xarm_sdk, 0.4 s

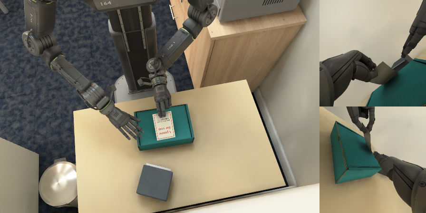R 399 -86 79, 17 15 -97, 73 64 23, 25, tips 47 87 63, 23 120 82, 4 129 86, -14 121 82, -33 101 74. L 402 60 142, 79 3 -61, -61 4 -79, 0, tips 13 -35 103, 20 -44 105, 5 -43 104, -9 -36 47, -19 -36 42. Base. Camera 753 21 1051, -39 4 -92, 17 98 -3
right.set_servo_cartesian([398.8, -85.7, 79.1, 167.0, -0.1, 131.2])
right.set_gripper_position(261)
right.move_thumb(47.0, 87.1, 62.7)
right.move_index(22.7, 120.2, 81.6)
right.move_middle(3.8, 128.6, 85.8)
right.move_ring(-14.4, 121.2, 82.0)
right.move_little(-32.9, 101.3, 74.2)
left.set_servo_cartesian([401.8, 59.9, 141.9, -127.7, 2.8, -89.9])
left.set_gripper_position(0)
left.move_thumb(12.7, -34.8, 103.2)
left.move_index(19.7, -43.7, 104.6)
left.move_middle(4.6, -43.1, 104.3)
left.move_ring(-8.9, -36.0, 46.7)
left.move_little(-18.5, -35.5, 42.4)
base.move(0.0, 0.0, 0.0)

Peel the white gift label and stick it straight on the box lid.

right.set_servo_cartesian([398.3, -29.6, 64.6, 167.0, -0.2, 131.0])
right.set_gripper_position(259)
right.move_thumb(47.1, 87.4, 62.7)
right.move_index(22.8, 120.3, 81.6)
right.move_middle(3.8, 128.1, 85.4)
right.move_ring(-14.8, 121.2, 82.3)
right.move_little(-33.2, 103.0, 71.4)
left.set_servo_cartesian([383.8, 60.3, 108.2, -127.8, 2.8, -89.9])
left.move_thumb(12.0, -44.1, 99.5)
left.move_index(18.1, -38.2, 102.7)
left.move_middle(4.4, -37.6, 101.0)
left.move_ring(-9.1, -36.3, 46.7)
left.move_little(-18.2, -35.5, 42.4)
